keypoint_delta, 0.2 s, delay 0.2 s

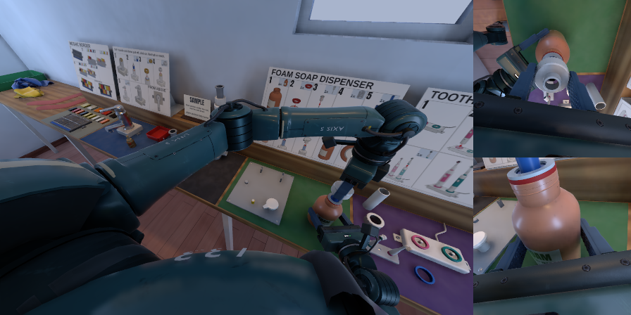R 291 492 253, -3 26 96, 100 -1 4, 75. L 290 360 252, 0 100 -1, 67 1 75, 48. Base. Camera 548, 0 69 72, 100 0 0

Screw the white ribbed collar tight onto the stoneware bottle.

R500500500510502500490502500 L500527501494499492506500507
